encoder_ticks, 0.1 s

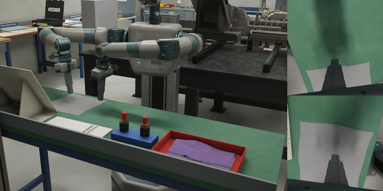R joints 101 78 -101 133 -85 82 -25, 416 -370 67, 2 12 -99, -98 18 0, 0. L joints 96 -1 -95 102 -85 76 2, 455 -167 67, -2 -11 -99, 98 -18 0, 0. Torso joints 622. Base. Camera 1860 542 645, -89 -30 -34, -32 95 1
3195,2940,904,3564,1075,2986,1762,0,3145,2038,962,3206,1081,2917,2067,0,622,0,0,2048

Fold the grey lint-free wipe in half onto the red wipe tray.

3196,2937,905,3566,1075,2987,1768,1,3145,2042,962,3210,1080,2916,2068,2,622,-6,-41,2048
